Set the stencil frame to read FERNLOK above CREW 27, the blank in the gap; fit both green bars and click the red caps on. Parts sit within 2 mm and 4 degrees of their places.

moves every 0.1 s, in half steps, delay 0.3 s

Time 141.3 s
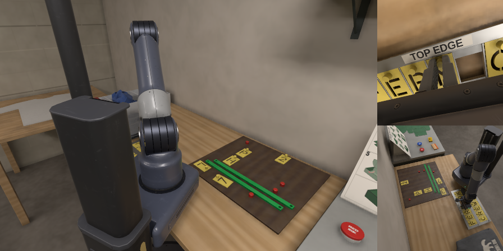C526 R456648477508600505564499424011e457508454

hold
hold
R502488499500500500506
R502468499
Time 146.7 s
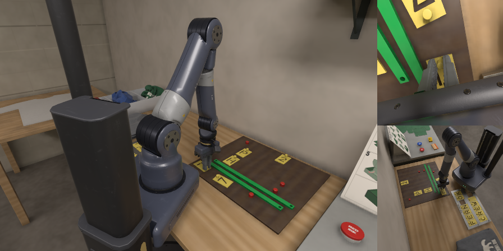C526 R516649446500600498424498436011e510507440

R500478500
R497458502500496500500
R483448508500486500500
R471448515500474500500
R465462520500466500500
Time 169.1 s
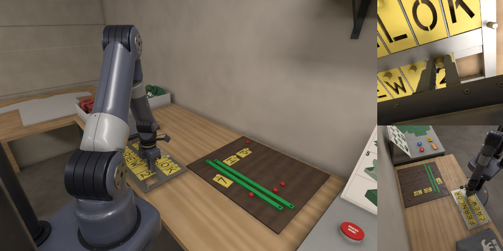C526 R453648441500600500565500424025e450511412

R505462496500498500500
R523454494500486500500
R542454492500472500500
R552468492500466500500
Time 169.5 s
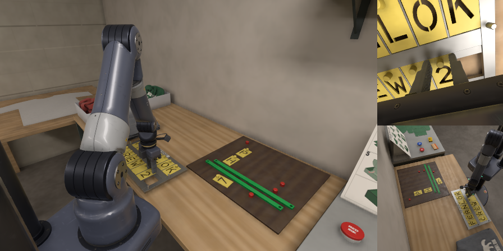C526 R453646441500600500566500425032e450508409

R555480492500464500500
R555488492500464500500
R554490490500464500500
R554494490500464500500
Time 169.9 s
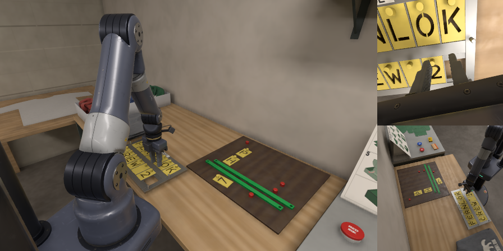C526 R462637440500600500580500440032e455504402

R555496492500464500500
R555498492500464500500
R555498492500464500500
R554498490500464500500
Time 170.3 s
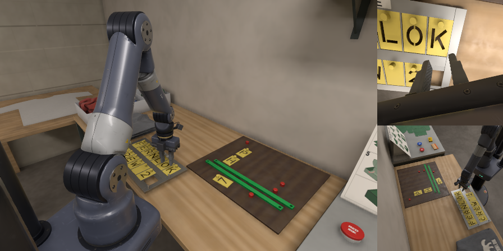C526 R474636438500600501593500464032e462503400

R555500492500464500500
R555500492500464500500
R554500490502462499500
R554500490502464499500
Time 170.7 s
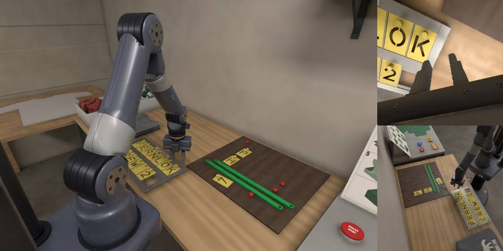C526 R487635437499600500600501491032e469504398

R555500492499464498500
R555500492499464498500
R554500490500464500500
R554502490500464500500
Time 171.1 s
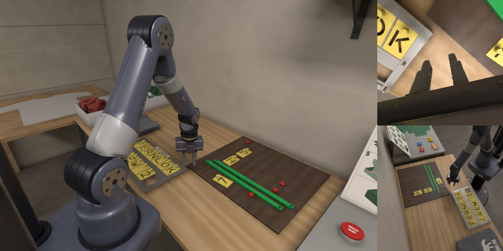C526 R499636435499600501598500519032e475506397

R555504492500464500500
R552506492502464499500
R554510490502464499500
R552514492500464500500
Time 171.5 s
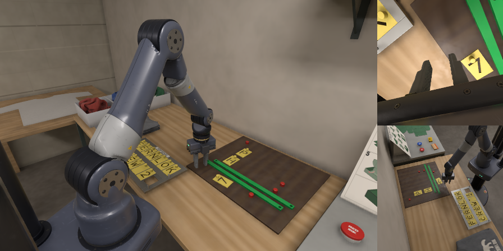C526 R511636433499600500589500546032e482509396

R548522492500468500500
R533528494500478500500
R517530496500488500500
R506520498
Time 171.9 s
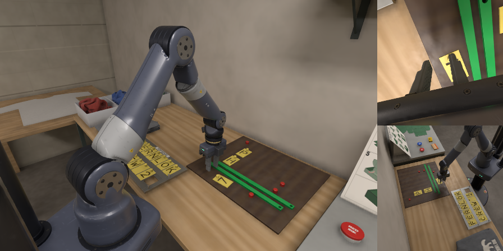C526 R523639432499600500573500568032e489514396

hold
hold
hold
hold
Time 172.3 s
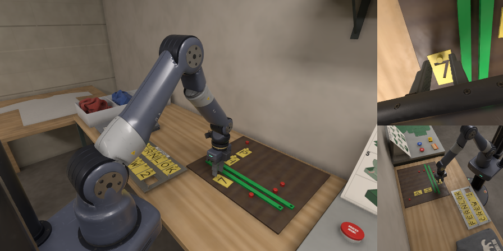C526 R526644431499600500568501574032e492517397

hold
R497498500
hold
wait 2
R499508498
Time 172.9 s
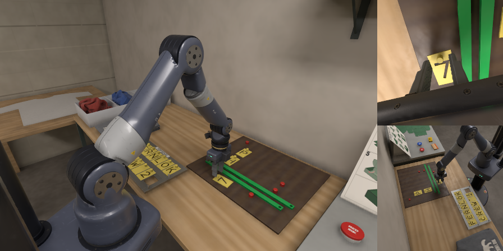C526 R526644431499600500568500573032e492517397

R498516497
R499520498
R499516498
R499510498
R499502498
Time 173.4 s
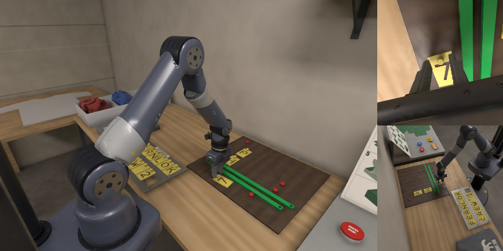C526 R526647431499600500568500573032e493519398

hold
R499498498502500499475
hold
hold
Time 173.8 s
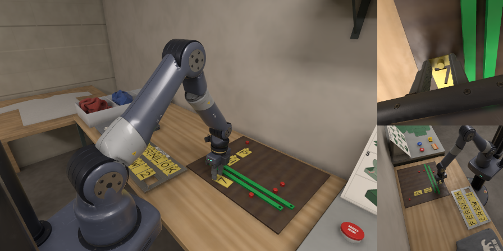C526 R526649431499600500568500573032e494520399

hold
hold
hold
R500496500
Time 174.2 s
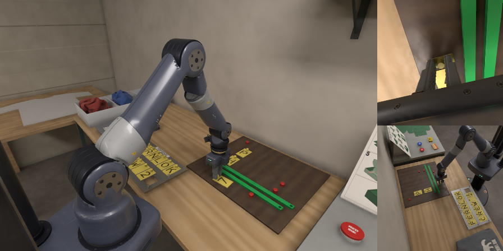C526 R526649431500600501568500573012e494519399

R499478498
R496460498500502500500
R479454499500514500500
R462458500500528500500
R452468500500536500500
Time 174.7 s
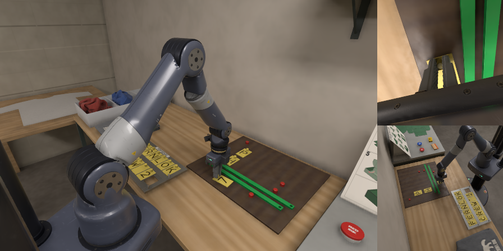C526 R526644431500600501568500573011e492516397

R450480499498536501500
R450486499498536501500
R450490499500538500500
R450494499500538500500
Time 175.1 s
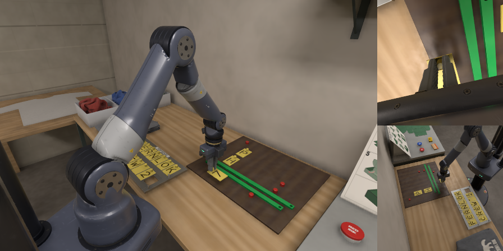C526 R517638431500600501582500557011e484510395

R450496499500536500500
R452496500500536500500
R452496500500536500500
R450498499500536500500
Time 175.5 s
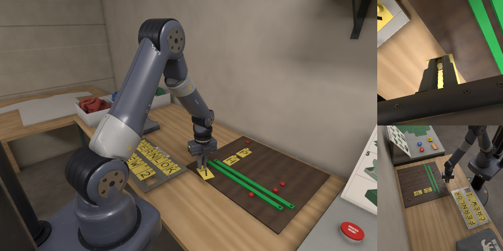C526 R506636431500600500595500532011e478506395

R450498499500536500500
R452498500500536500500
R452498500500538500500
R450500499501538502500
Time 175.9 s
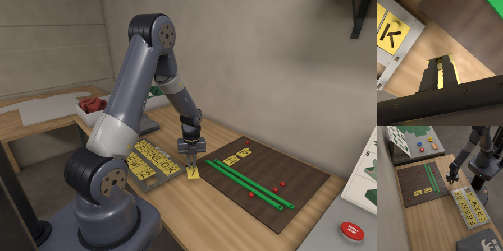C526 R496636431500600500600500505011e472504396

R450502499501536502500
R450502499500536500500
R453502499500536500500
R452502498500538500500
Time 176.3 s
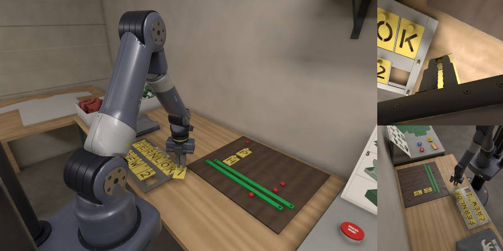C526 R483636431500600500596500473011e466502396

R452504500500536500500
R450508499500536500500
R452512498501536502500
R453520499501536502500
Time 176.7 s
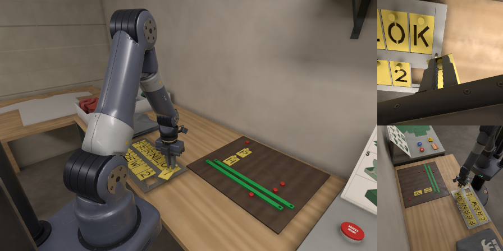C526 R474636432501600500586499450011e460502398

R456528499500534500500
R472534500500520500500
R489536499500508500500
R499524498
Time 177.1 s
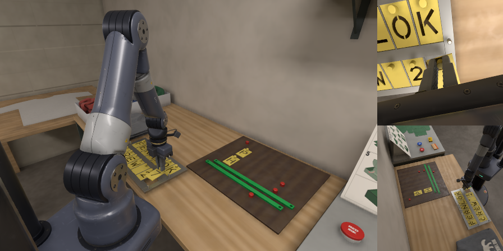C526 R463640432501600500570500428011e455504402

hold
hold
hold
hold
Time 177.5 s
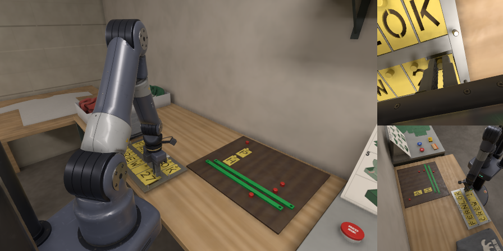C526 R460647432501600500565499424011e455507407

hold
R503500498
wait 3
R503498500500502500500
R501500502501504502500
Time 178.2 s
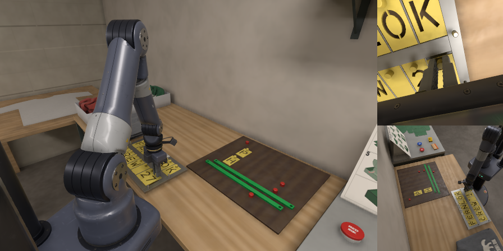C526 R461646431501600500565500424011e455507407

R500504500503502510500
R502508499504500515500
R506506498503500510500
R506502498501500502500
R503502498498500491500
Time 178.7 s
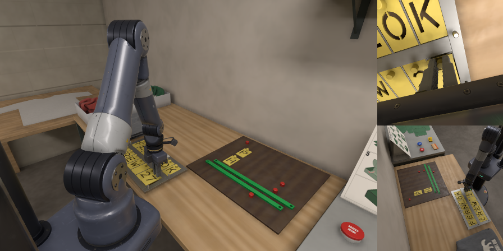C526 R461647432496600501564504423011e458508407

R503504498496500485500
R503504498497500490500
hold
hold
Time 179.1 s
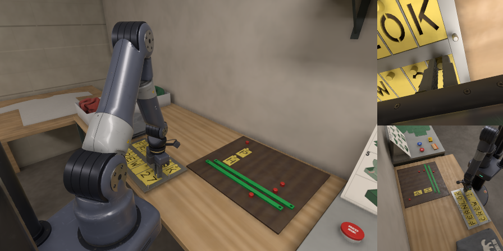C526 R461648432498600501564502423011e457509408

R503502498500500500515
hold
hold
R502498499
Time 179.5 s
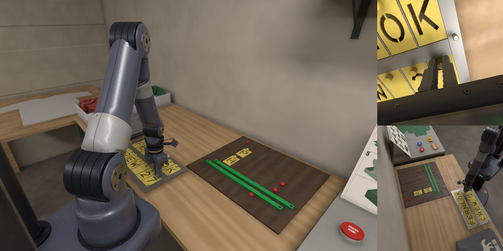C526 R461648432500600500564500423013e457509408

R502494499500500500506
R502478499
R506460498500502500500
R530452496500514500500
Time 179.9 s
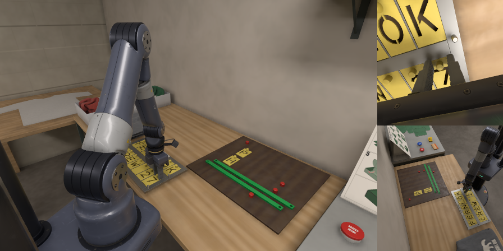C526 R462648432500600500564500423030e457509408

R557452495500528500500
R572466494500534500500
R576480493499534498500
R579490493499536498500
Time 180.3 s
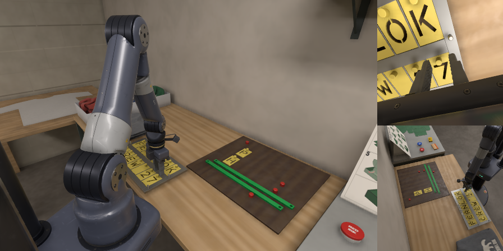C526 R467640431500600500558500418032e459503400

R582494493500538500500
R579496493502536499500
R577498494500536497497
R579500493499536498500
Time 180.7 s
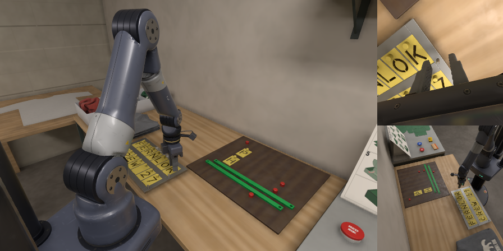C526 R484636430500600500533500406032e468503396

R579500493500536500500
R579500493500536500500
R579500493500536500500
R578500492499536498500
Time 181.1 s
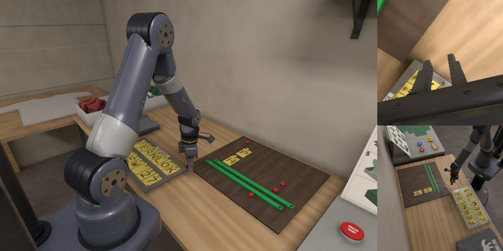C526 R501636429500600500506500400029e477505394

R579498493499536498500
R579498493502536499500
R576500493502536499497
R576502493499536498500
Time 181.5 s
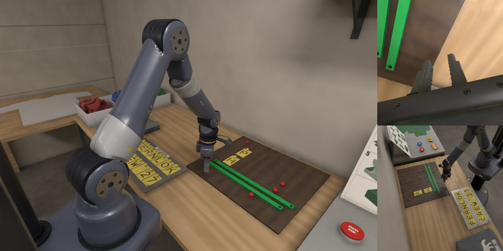C526 R519636428500600499478499402029e486509393

R580502495499536498500
R579504493500536500500
R576508493502536499500
R575516494500536497500
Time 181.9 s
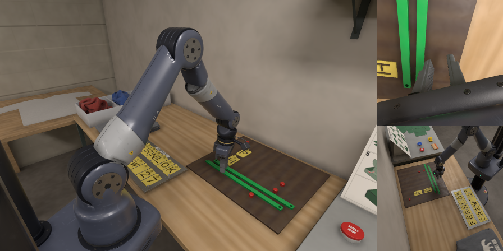C526 R536636427500600499452500412026e495515391

R569524493499532498500
R546532497500522500500
R520532497502510499500
R506520498
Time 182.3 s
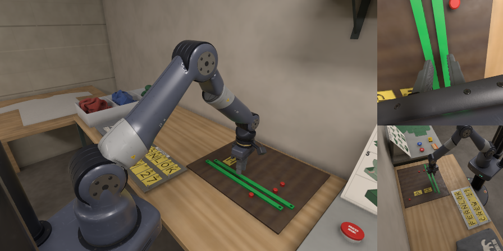C526 R554639426500600499430500429026e504524391

hold
R499500498500500500500
hold
R497500500
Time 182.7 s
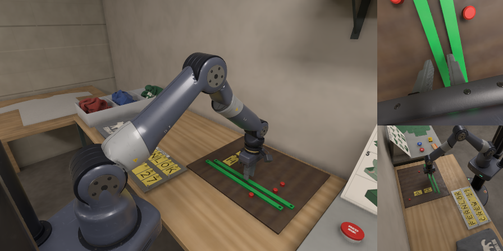C526 R558644425500600500425500434026e507528391

R498508501
R500518500
R501522502
R501520502
R500512500
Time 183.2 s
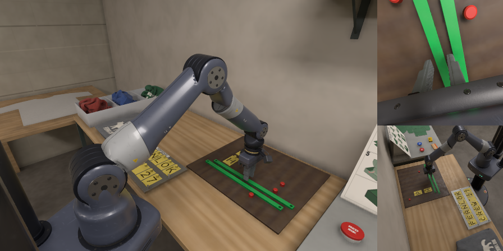C526 R558647426500600500425500434026e508530392

R499502498
hold
R497498500500500500482
hold
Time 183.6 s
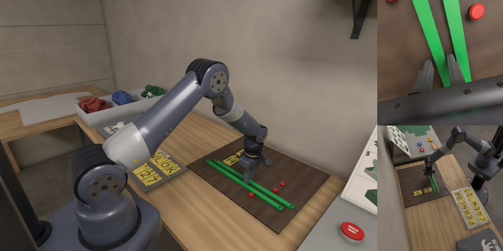C526 R559650426500600500425500434026e509532393

R499498498
hold
R499488498
R499470498
R484452505
